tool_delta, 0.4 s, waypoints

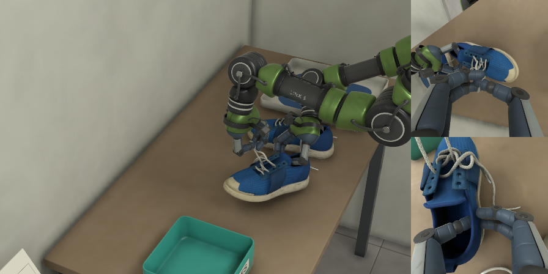R 193 1157 1464, -58 74 -33, -47 2 88, 1, tips 0 -13 125, 12 4 127, -12 6 130. L 116 1026 1363, 34 91 25, -70 42 -58, 0, tips 0 -1 128, 12 -1 130, -12 0 131. Base. Camera 1213, -1 59 81, 100 1 0

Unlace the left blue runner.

R482495506499501497499t500513493i500492497m500489493 L502498529500499500500t500487488i500512492m500512490 B500500500
